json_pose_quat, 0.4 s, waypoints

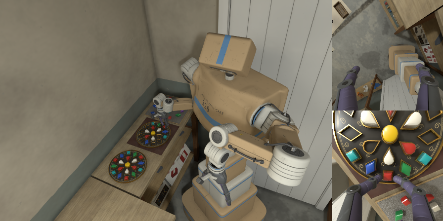R 161 -461 800, 0 0 -100, 2 -100 0, 26, tips 0 -21 146, 0 21 147. L 313 265 1110, 0 0 -100, 0 -100 0, 126, tips 0 75 146, 0 -74 147. Base. Camera 662 647 2001, -33 -68 -66, -84 52 -12
{"right": {"position": [0.161, -0.461, 0.800], "rotation": [0.002, -1.000, -0.008, 0.000], "gripper": 0.026, "thumb": [0.000, -0.021, 0.146], "index": [0.000, 0.021, 0.147]}, "left": {"position": [0.313, 0.265, 1.110], "rotation": [0.001, 1.000, 0.001, -0.001], "gripper": 0.126, "thumb": [0.000, 0.075, 0.146], "index": [0.000, -0.074, 0.147]}, "base": [0.000, 0.000, 0.000]}

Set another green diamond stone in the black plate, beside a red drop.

{"right": {"position": [0.131, -0.480, 0.823], "rotation": [0.004, -1.000, -0.011, 0.001], "thumb": [0.000, -0.022, 0.146]}, "left": {"position": [0.313, 0.264, 1.110], "rotation": [0.001, 1.000, 0.001, 0.000]}, "base": [0.000, 0.000, 0.001]}
